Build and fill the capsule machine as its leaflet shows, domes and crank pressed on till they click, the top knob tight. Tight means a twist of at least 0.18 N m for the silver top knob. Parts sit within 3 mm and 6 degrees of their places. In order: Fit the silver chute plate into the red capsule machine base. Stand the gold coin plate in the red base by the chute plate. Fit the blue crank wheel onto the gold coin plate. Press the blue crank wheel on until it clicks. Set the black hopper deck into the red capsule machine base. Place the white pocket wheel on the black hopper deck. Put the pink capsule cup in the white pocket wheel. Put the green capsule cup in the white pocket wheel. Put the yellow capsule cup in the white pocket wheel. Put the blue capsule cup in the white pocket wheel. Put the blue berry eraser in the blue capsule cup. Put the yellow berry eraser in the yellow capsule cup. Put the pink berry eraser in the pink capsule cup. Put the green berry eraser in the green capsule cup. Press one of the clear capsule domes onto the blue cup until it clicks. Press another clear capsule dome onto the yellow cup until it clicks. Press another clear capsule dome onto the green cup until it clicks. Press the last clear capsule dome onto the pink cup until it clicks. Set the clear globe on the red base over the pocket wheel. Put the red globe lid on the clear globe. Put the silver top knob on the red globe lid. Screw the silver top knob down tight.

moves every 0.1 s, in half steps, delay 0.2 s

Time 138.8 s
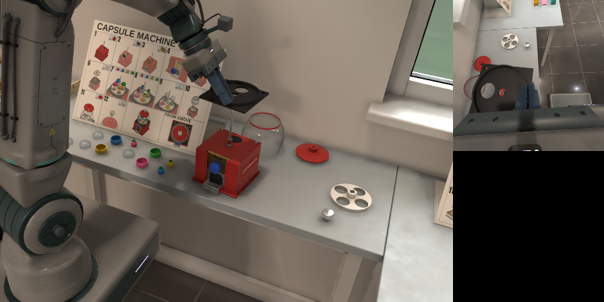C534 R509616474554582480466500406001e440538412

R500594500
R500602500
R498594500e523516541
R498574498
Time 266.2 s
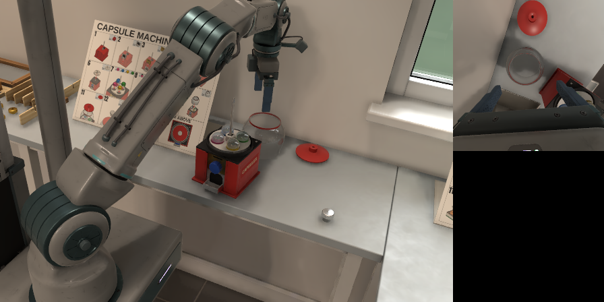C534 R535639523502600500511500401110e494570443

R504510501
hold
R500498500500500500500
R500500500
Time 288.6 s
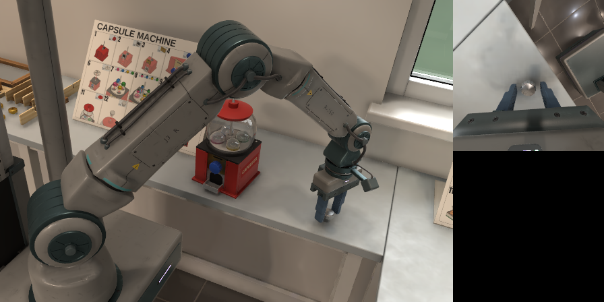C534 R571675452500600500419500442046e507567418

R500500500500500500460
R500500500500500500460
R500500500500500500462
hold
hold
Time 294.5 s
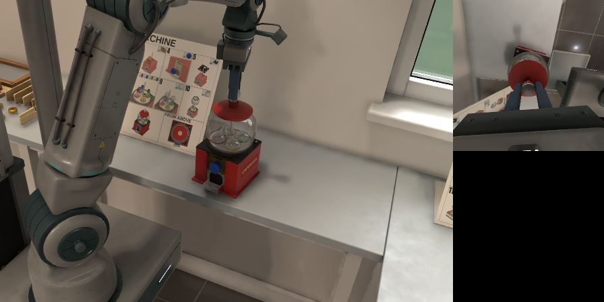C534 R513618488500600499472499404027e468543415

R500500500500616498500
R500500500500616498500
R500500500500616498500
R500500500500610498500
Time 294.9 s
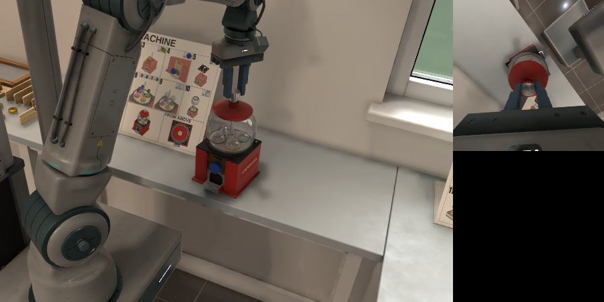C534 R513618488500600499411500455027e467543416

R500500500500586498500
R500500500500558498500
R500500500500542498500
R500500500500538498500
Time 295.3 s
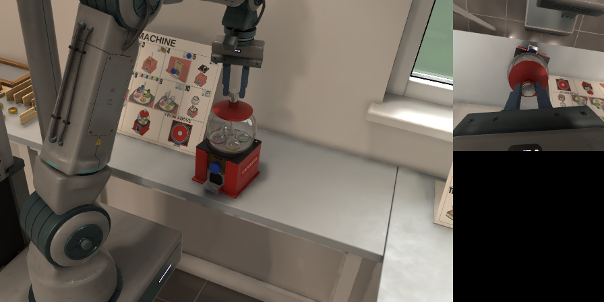C534 R513618488500600499402500521027e465543417

R500500500500538498500
R500500500500544498500
R500500500500568498500
R500500500500596498500
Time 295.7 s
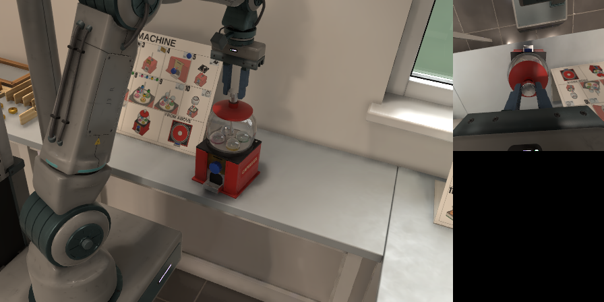C534 R513618488500600499412500548027e465543417

R500500500500612498500
R500500500500616498500e487500510
R500500500498616498500
R500500500498616498500
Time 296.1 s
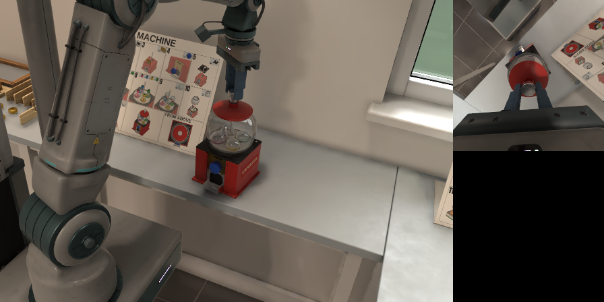C534 R513618488500600500461500592027e464543417

R500500500500616498500
R500500500500616498500
R500500500500616498500
R500500500500612500500
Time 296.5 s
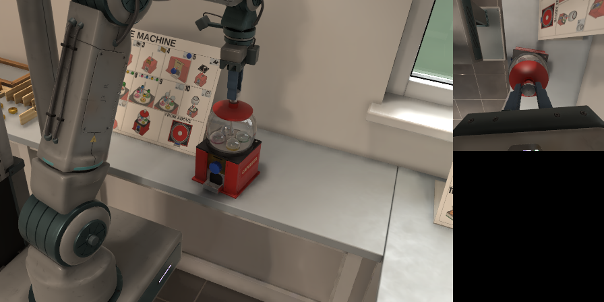C534 R513618488501600499540500592027e461543419

R500500500500586500500
R500500500500558500500
R500500500500542500500
R500500500500538500500
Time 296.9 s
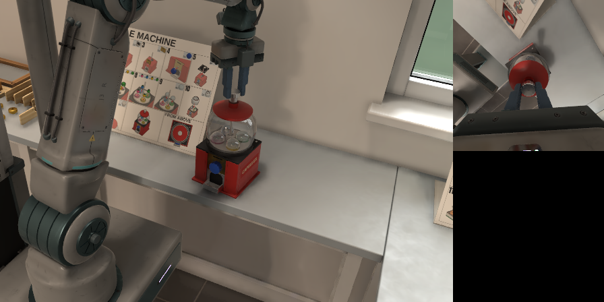C534 R513619488501600499589500546027e460543420

R500500500500538500500
R500500500500544500500
R500500500502568500500
R500500500502588498500
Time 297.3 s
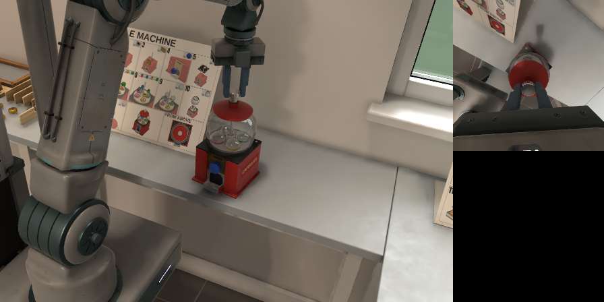C534 R513619488500600499598500519027e460543420

R500500500500566498500
R500500500500528500500
R500500500500506500500
hold
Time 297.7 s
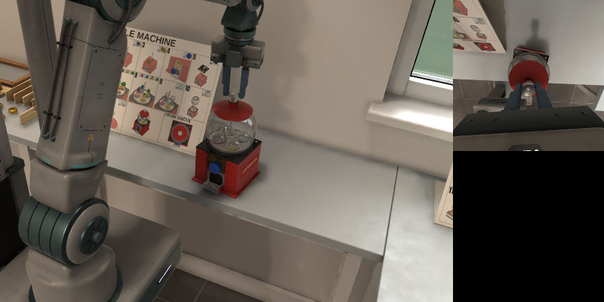C534 R513619488500600499596500473027e459543421

hold
R500500500500496500510
R500500500500486500500
R500500500500448500500
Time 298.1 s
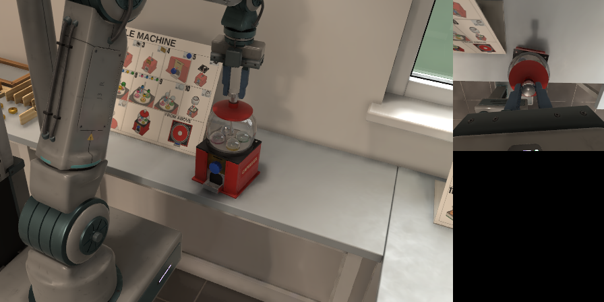C534 R513619488500600499596500472027e459543421

R500500500500408500500
R500500498500388500500e502500498
R500500500500384500500
R500498500500382500500
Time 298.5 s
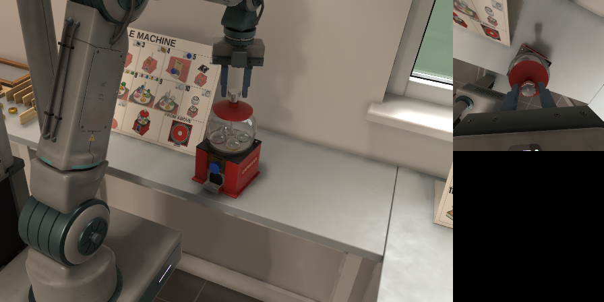C534 R513619488500600499599500516037e460543420

R500498500500382502500
R500500498500382502500
R500500500500382500500
R500500500500384500500
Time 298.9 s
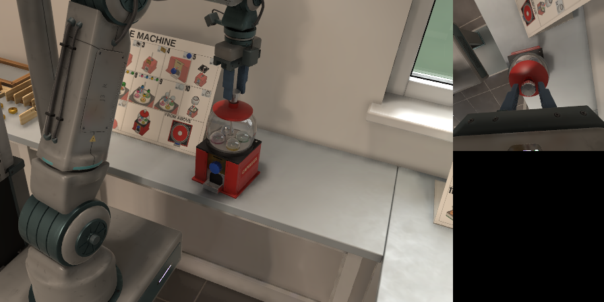C534 R513618488500600499555501583037e461543420

R498500500500384500500
R500500500500382500500
R500500500500382500500
R500500500500382502500
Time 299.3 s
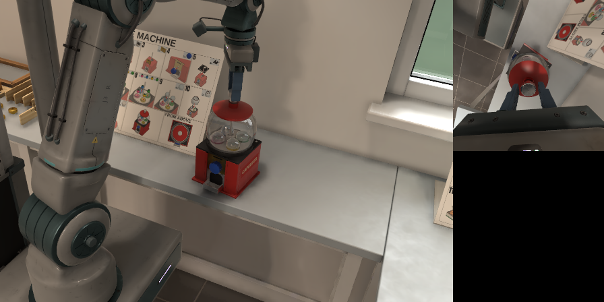C534 R512619488501600499477501597037e463543418

R500500500500384502500
R500498498500384500500
R500500498500382500500e502500498
R500500500500382500500
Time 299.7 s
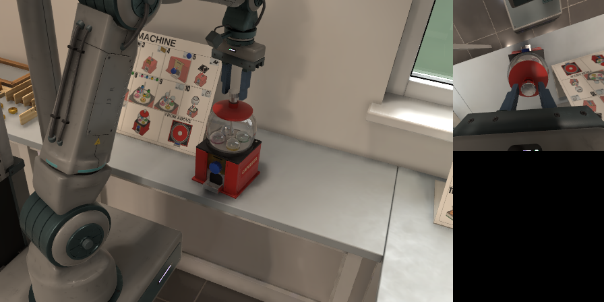C534 R513619488500600500413500549037e465543417

R498500502500382500500
R500500500500384500500
R500500498500384500500
R500500500500382500500
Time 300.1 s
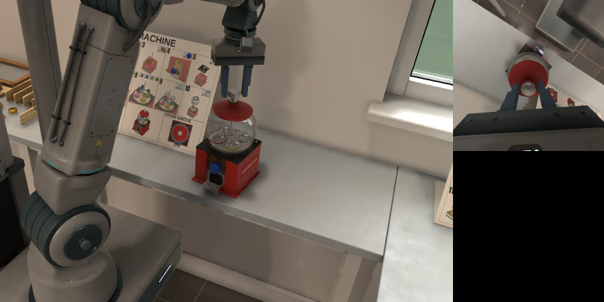C534 R513619488500600499405500468037e466543416

R500500500500382500500
R500500500500382500500
R500500498500384500500
R500498498500384500500
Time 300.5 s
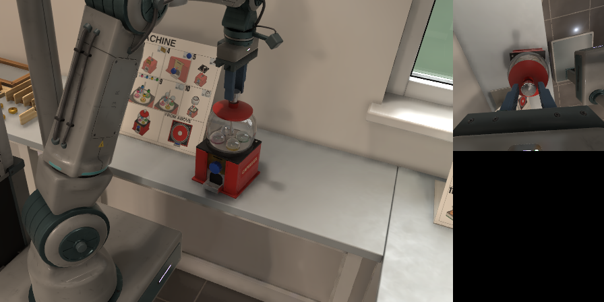C534 R513619488500600499459499409037e468543415

R500498500500390500500
R500500500500428500500
R498500500500470500463
hold
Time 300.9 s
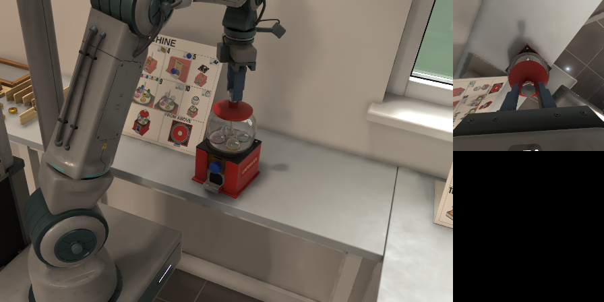C534 R513618488501600499535499406037e470543413

R500500500
hold
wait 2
R500500500500546500500e489498507
R500500500500594500500
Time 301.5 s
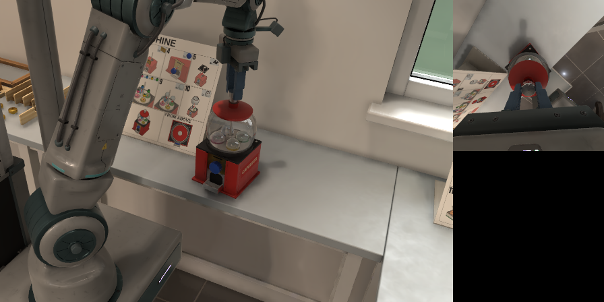C534 R513619488501600499540499409027e471543413

R500500500500618500500
R500500500500618500500
R500500500500618500500
R500500500500618500500
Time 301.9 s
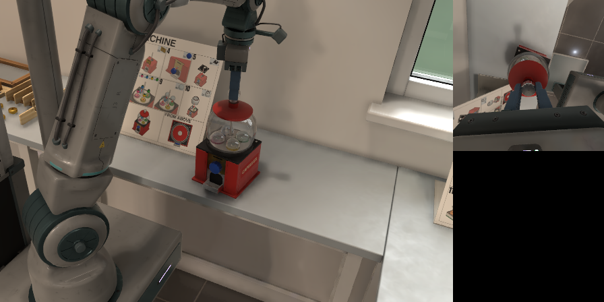C534 R513619488500600499480499402027e469543415

R500500500500618498500
R500500500500618498500
R500500500500618498500
R500500500500618498500
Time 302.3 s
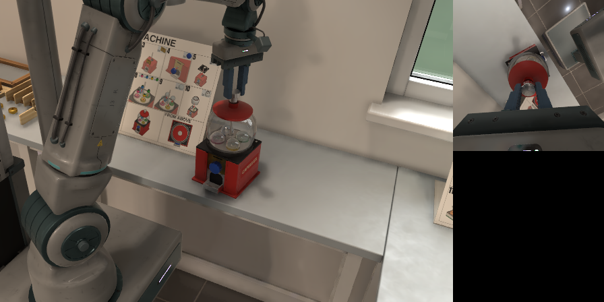C534 R513619488500600499414500449027e467543416

R500500500500618498500
R500500500500618498500
R500500500500618498500
R500500500500618498500
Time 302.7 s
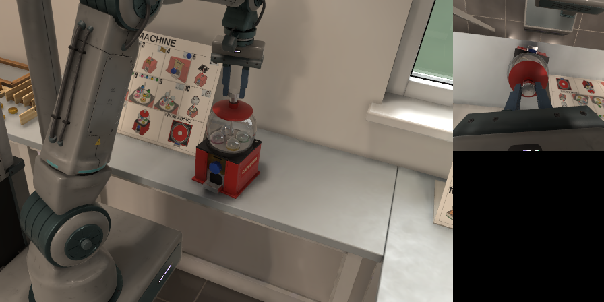C534 R512619488500600499404500529027e465543417

R500500500498618498500
R500500500498618498500
R500500500498618498500e487500510
R500500500498618500500
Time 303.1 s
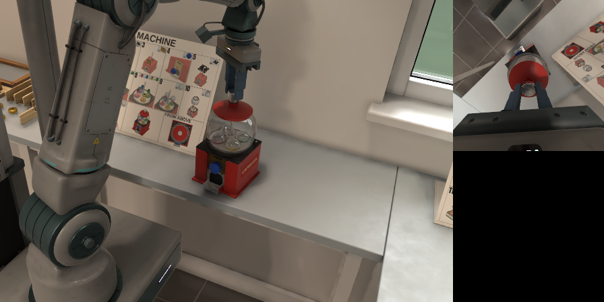C534 R512619488500600500457500590027e464543417

R500500500498618500500
R500500500498618500500
R500500500498618500500
R500500500498618500500
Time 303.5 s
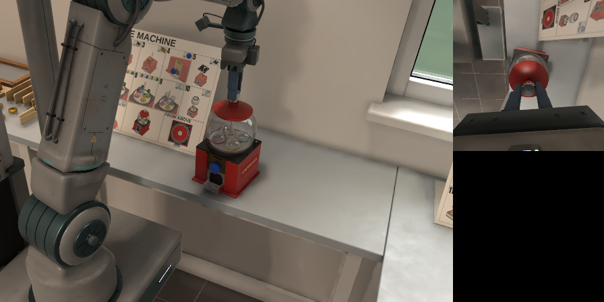C534 R512619488500600500538500593027e462543419

R500500500500618500500
R500500500500618500500
R500500500500620500500
R500500500500612500500
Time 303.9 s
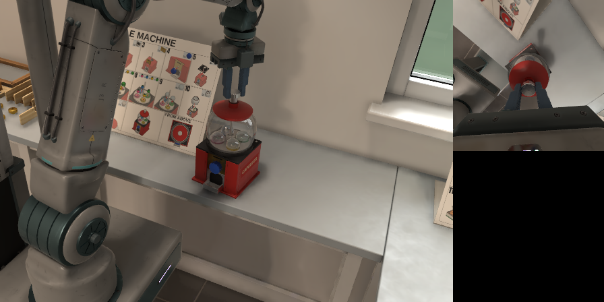C534 R513619488500600500594500535027e460543420

R500500500500572500500
R500500500500530500500
hold
hold
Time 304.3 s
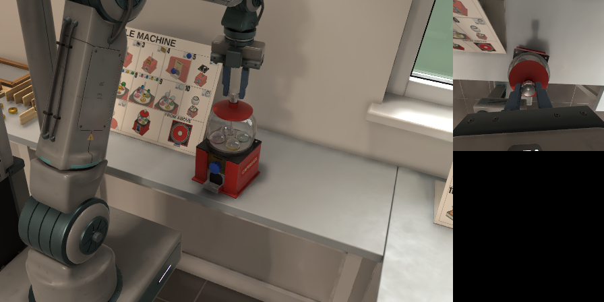C534 R513619488500600500596500473027e459543421

R500500500500494500510
R500500500500484500500
R500500500500448500500
R500500500500410500500
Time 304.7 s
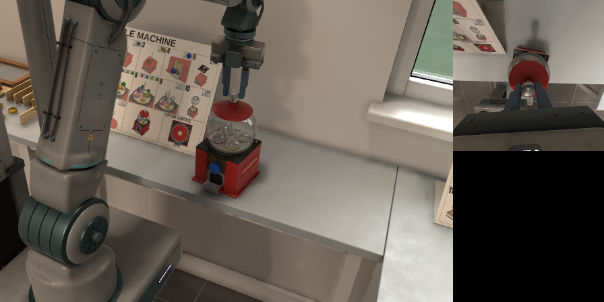C534 R513619488500600500597500474027e459543421

R500500500500388500500e502500500
R500500500500382500500
R500500500500382500500
R500500498500382500500
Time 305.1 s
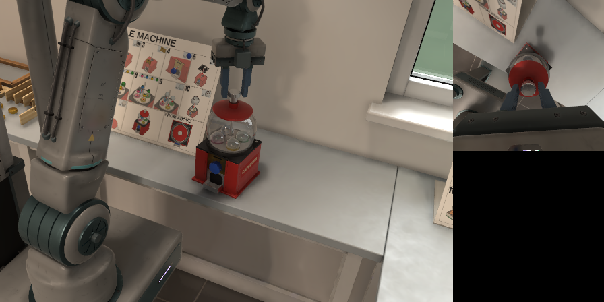C534 R513619488500600500594500535037e460543420

R500500500500382500500
R500500500500382500500
R500500500498384500500
R500500498498384500500
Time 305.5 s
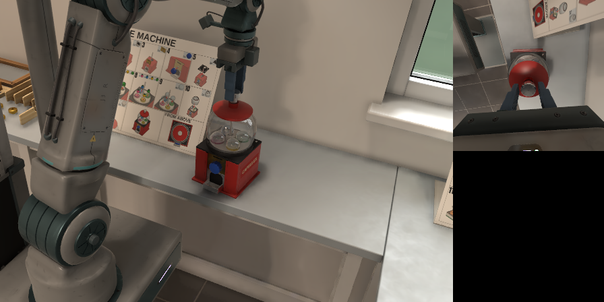C534 R513619488500600500537500593037e461543419

R500498500500382500500
R500498500500382502500
R500500500500384502500
R500502500500384500500
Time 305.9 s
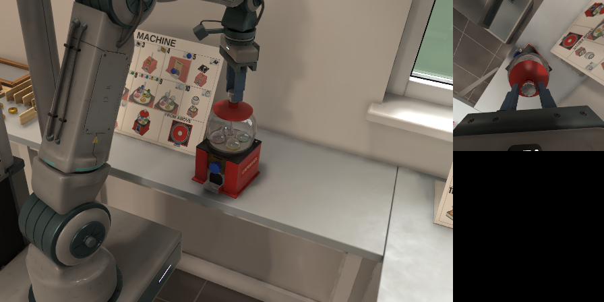C534 R513619488501600499457501590037e463543418

R500500498500382500500
R498498498500382500500
R500500500500382500500e504500499
R500500500500382500500
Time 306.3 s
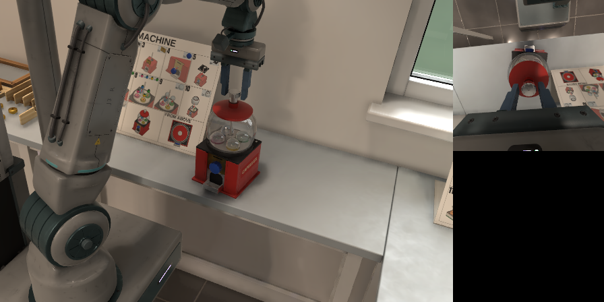C534 R513619488501600499404501529037e465543417

R500500500500382500500
R500500500500384500500
R500500500500384500500
R498500500500384500500
